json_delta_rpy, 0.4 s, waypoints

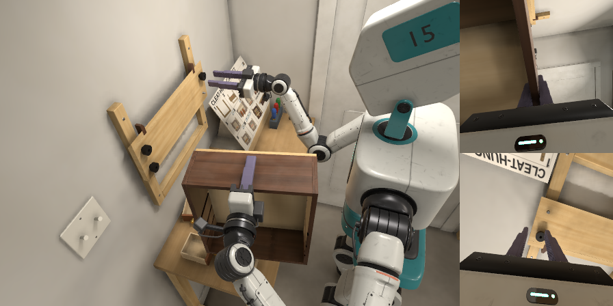R 692 -188 458, 100 9 -1, -9 98 -15, 44. L 376 203 494, 26 -97 0, 1 0 100, 12. Base. Camera 156 656 1040, 37 -60 -70, -90 -42 -11

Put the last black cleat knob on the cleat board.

{"right": {"position": {"x": -20.4, "y": -58.5, "z": -46.8}, "rotation": {"roll": -23.9, "pitch": 1.5, "yaw": 0.4}, "grip": 0.41}, "left": {"position": {"x": -1.1, "y": -0.9, "z": 4.1}, "rotation": {"roll": -0.6, "pitch": -0.2, "yaw": 0.0}, "grip": 0.00}}
